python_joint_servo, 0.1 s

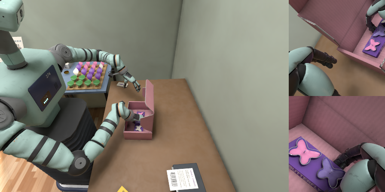R joints 50 17 -57 90 41 -89 103, 499 43 16, 0 21 -98, 100 -1 0, 50, tips 12 8 105, 18 71 106, 4 71 104. L joints 30 61 -24 128 76 -90 62, 440 228 137, 0 -1 -100, -94 34 0, 81, tips 13 11 103, 18 -89 104, 4 -90 105. Torso joints 273. Base. Camera 553 -474 725, -3 73 -68, 100 3 -1
right.servo_j([0.879, 0.291, -1.002, 1.568, 0.711, -1.547, 1.791])
right.gripper.move(0.050)
right.move_thumb(0.012, 0.008, 0.105)
right.move_index(0.018, 0.071, 0.106)
right.move_middle(0.004, 0.071, 0.104)
left.servo_j([0.522, 1.071, -0.425, 2.231, 1.330, -1.565, 1.078])
left.gripper.move(0.081)
left.move_thumb(0.013, 0.011, 0.103)
left.move_index(0.018, -0.089, 0.104)
left.move_middle(0.004, -0.090, 0.105)
torso.move(0.273)
base.move(0.000, 0.000, 0.000)

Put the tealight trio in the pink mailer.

right.servo_j([0.879, 0.291, -1.002, 1.565, 0.713, -1.544, 1.790])
right.gripper.move(0.052)
right.move_thumb(0.013, 0.007, 0.105)
right.move_index(0.018, 0.072, 0.106)
right.move_middle(0.004, 0.073, 0.104)
left.gripper.move(0.080)
left.move_thumb(0.013, 0.010, 0.103)
